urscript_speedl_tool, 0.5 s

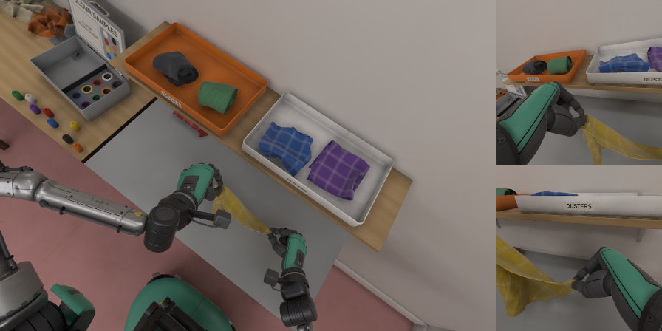R 155 751 125, -41 75 51, 62 -19 76, 0, tips 15 39 125, 17 50 125, 6 45 63, -10 43 56, -22 42 51. L -2 623 213, 40 90 16, -1 18 -98, 0, tips 16 -40 123, 16 -54 124, 7 -45 63, -10 -43 56, -22 -42 51. Base. Camera 978, 10 91 40, 99 -11 0

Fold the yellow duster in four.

speedl(in_tool([-0.011, -0.015, -0.072, 0.19, -0.19, -0.26]), a=5) # right
rq_move(255) # right
set_thumb([0.000, 0.000, 0.000]) # right
set_index([0.000, 0.000, 0.000]) # right
set_middle([0.000, 0.000, 0.000]) # right
set_ring([0.000, 0.000, 0.000]) # right
set_little([0.000, 0.000, 0.000]) # right
speedl(in_tool([-0.019, 0.022, 0.027, -0.28, 0.04, 0.62]), a=5) # left
rq_move(255) # left
set_thumb([0.000, 0.000, 0.000]) # left
set_index([0.000, 0.000, 0.000]) # left
set_middle([0.000, 0.000, 0.000]) # left
set_ring([0.000, 0.000, 0.000]) # left
set_little([0.000, 0.000, 0.000]) # left
set_base([0.000, 0.000, 0.000])
